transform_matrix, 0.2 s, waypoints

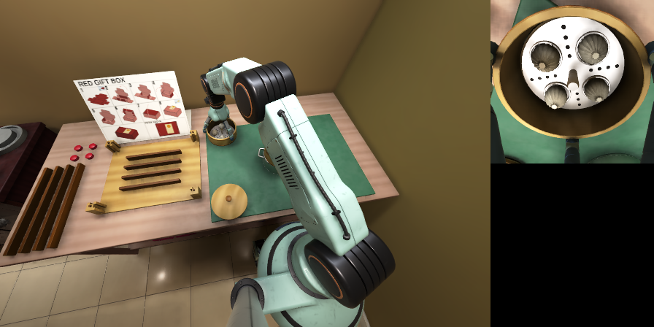R 602 228 67, 0 0 -100, 3 -100 0, 142, tips 0 -84 146, 73 42 146, -71 41 146. Base. Camera 33 199 705, 48 -8 -87, -16 -99 0
matrix: 1.000 0.026 -0.002 0.602 0.026 -1.000 0.003 0.228 -0.002 -0.003 -1.000 0.067; gripper: 0.142; thumb: 0.000 -0.084 0.146; index: 0.073 0.042 0.146; middle: -0.071 0.041 0.146
base: 0.000 0.000 0.000

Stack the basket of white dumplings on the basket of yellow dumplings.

matrix: 1.000 0.026 -0.002 0.602 0.026 -1.000 0.003 0.228 -0.001 -0.003 -1.000 0.065; gripper: 0.135; thumb: 0.000 -0.076 0.148; index: 0.059 0.034 0.151; middle: -0.057 0.033 0.151
